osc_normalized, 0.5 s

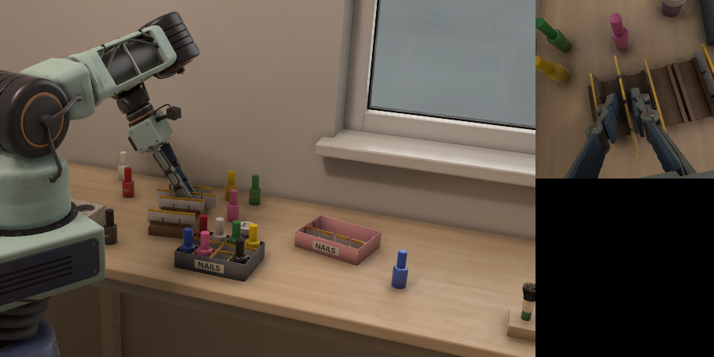R 544 338 59, 32 -40 -86, -77 -64 1, 20. Camera -329 -894 637, 64 69 -34, 75 -66 4

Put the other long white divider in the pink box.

[0.000, 0.000, 0.006, 0.000, 0.000, 0.000, 1.00]
